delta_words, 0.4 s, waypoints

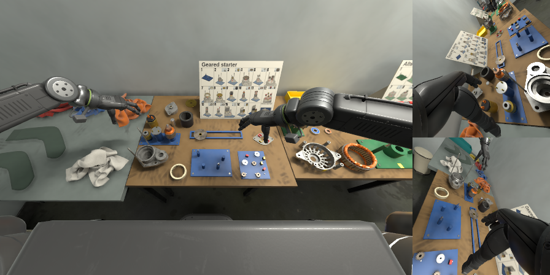R 168 404 285, 0 100 0, -82 0 58, 81, tips 13 -10 103, 18 89 104, 3 90 105, -11 90 102, -24 88 86. L -323 419 380, -2 99 11, -86 4 -50, 81, tips 13 11 103, 20 -89 104, 5 -90 105, -9 -34 55, -18 -33 50. Base. Head 0 56. Camera 621, 0 83 56, 100 0 0

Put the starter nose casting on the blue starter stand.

R right 0t500500500i500500500m500500500r500500500l500500500 L left 27 down 63 near 71 tipaway 3 cw 27 tipleft 2t500500500i500500500m500500500r500500500l500500500 B500500500 E500499
